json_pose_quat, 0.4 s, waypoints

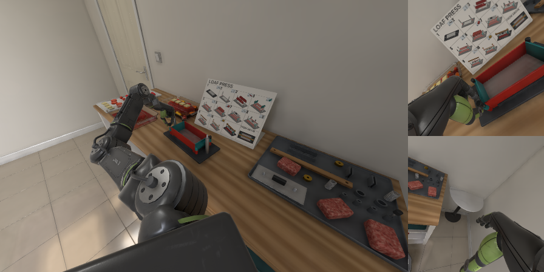R 279 -285 366, 0 0 -100, 100 0 0, 96, tips 15 -12 123, 21 106 124, 4 106 125, -13 107 122, -28 104 102. L 78 761 94, 1 -1 -100, -91 -42 -1, 2, tips 16 -34 124, 17 -57 125, 7 -45 63, -10 -43 56, -22 -42 51. Base. Head 71 37. Camera 47 84 497, 26 75 -61, 94 -33 0
{"right": {"position": [0.279, -0.285, 0.366], "rotation": [0.001, 0.707, 0.707, -0.001], "gripper": 0.096, "thumb": [0.015, -0.012, 0.123], "index": [0.021, 0.106, 0.124], "middle": [0.004, 0.106, 0.125], "ring": [-0.013, 0.107, 0.122], "little": [-0.028, 0.104, 0.102]}, "left": {"position": [0.078, 0.761, 0.094], "rotation": [0.001, 0.841, -0.541, 0.007], "gripper": 0.002, "thumb": [0.016, -0.034, 0.124], "index": [0.017, -0.057, 0.125], "middle": [0.007, -0.045, 0.063], "ring": [-0.010, -0.043, 0.056], "little": [-0.022, -0.042, 0.051]}, "base": [0.000, 0.000, 0.000], "head": [1.237, 0.649]}

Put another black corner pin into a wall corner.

{"right": {"position": [0.278, -0.285, 0.366]}, "left": {"position": [0.078, 0.762, 0.084], "gripper": 0.000, "thumb": [0.018, -0.051, 0.118], "index": [0.019, -0.040, 0.119], "middle": [0.006, -0.045, 0.063], "ring": [-0.010, -0.043, 0.055], "little": [-0.021, -0.042, 0.051]}}
